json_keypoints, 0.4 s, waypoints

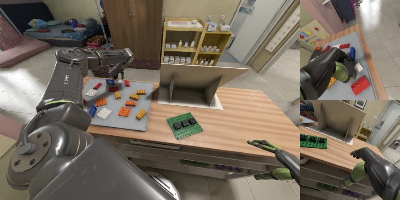R 392 -241 71, 15 39 -91, 91 31 28, 96, tips 15 -12 123, 21 106 124, 4 106 125, -13 107 122, -28 104 102. L 486 593 68, 16 13 -98, 64 -77 1, 27, tips 16 -18 124, 15 -75 126, 7 -44 74, -10 -40 66, -21 -40 59. Base. Head 33 47. Camera 88 44 509, 57 38 -73, 55 -84 0
{"right": {"points": [373.3, -287.0, 180.6, 339.0, -258.8, 54.9, 444.2, -222.7, 87.9], "thumb": [15.0, -12.0, 123.1], "index": [21.1, 105.7, 124.2], "middle": [4.0, 106.3, 125.3], "ring": [-12.5, 106.7, 121.6], "little": [-28.2, 104.4, 102.2]}, "left": {"points": [466.4, 577.8, 185.0, 500.5, 574.9, 67.7, 470.7, 610.9, 67.4], "thumb": [15.7, -17.7, 124.3], "index": [15.3, -75.3, 125.6], "middle": [6.5, -43.6, 74.2], "ring": [-10.2, -39.9, 66.0], "little": [-21.3, -39.5, 59.0]}, "base": [0.0, 0.0, 0.000], "head": [0.582, 0.819]}

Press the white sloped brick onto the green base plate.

{"right": {"points": [373.4, -287.1, 181.0, 339.2, -258.9, 55.3, 444.4, -222.7, 88.3]}, "left": {"points": [477.3, 585.1, 178.9, 511.7, 591.4, 61.8, 475.4, 620.0, 61.8], "thumb": [16.1, -17.4, 124.3], "index": [15.7, -75.2, 125.7], "middle": [6.5, -43.5, 73.4], "ring": [-10.3, -40.2, 65.5], "little": [-20.9, -39.6, 59.1]}}
